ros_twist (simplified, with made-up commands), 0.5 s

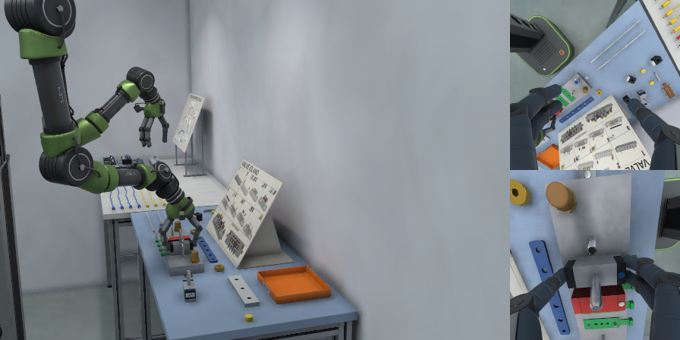R 431 28 863, 0 0 -100, -100 0 0, 68, tips 0 -42 145, 12 43 147, -12 43 147. L 402 360 1146, 0 0 -100, 71 71 0, 87, tips 0 53 146, 12 -51 147, -12 -51 147. Base. Camera 172 -1632 1453, 29 94 -21, 96 -29 0

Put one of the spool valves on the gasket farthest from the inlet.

right_twist: {linear: {x: 0.000, y: 0.000, z: -0.003}, angular: {x: 0.00, y: 0.01, z: 0.00}}
right_gripper: {position: 0.074}
right_thumb: {thumb_x: 0.000, thumb_y: -0.042, thumb_z: 0.004}
right_index: {index_x: 0.000, index_y: 0.036, index_z: 0.002}
right_middle: {middle_x: 0.000, middle_y: 0.036, middle_z: 0.002}
left_twist: {linear: {x: 0.000, y: 0.000, z: 0.000}, angular: {x: 0.00, y: 0.00, z: 0.00}}
left_gripper: {position: 0.087}
left_thumb: {thumb_x: 0.000, thumb_y: 0.000, thumb_z: 0.000}
left_index: {index_x: 0.000, index_y: 0.000, index_z: 0.000}
left_middle: {middle_x: 0.000, middle_y: 0.000, middle_z: 0.000}
cmd_vel: {linear: {x: 0.000, y: 0.000}, angular: {z: 0.000}}
